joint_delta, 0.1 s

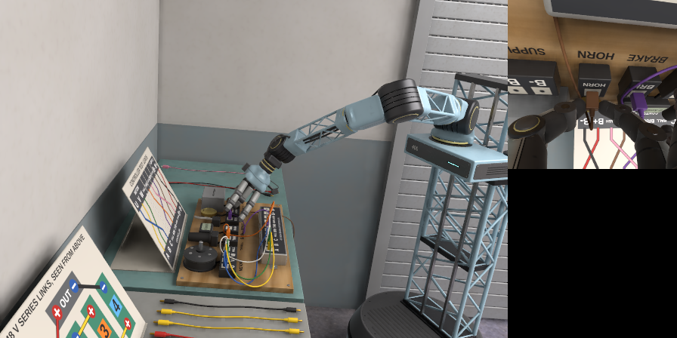R joints -29 77 -58 100 -53 -41 13, 882 -172 897, 60 -15 -79, 32 95 6, 15, tips 0 -21 175, 30 112 167, 0 18 177, -30 110 168. Torso joints 626. Base. Camera 1511 1387 1612, -39 -86 -32, -92 38 8

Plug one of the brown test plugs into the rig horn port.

R499499500502500499499516t500492501i500513490m500509501r500514489 B500500500
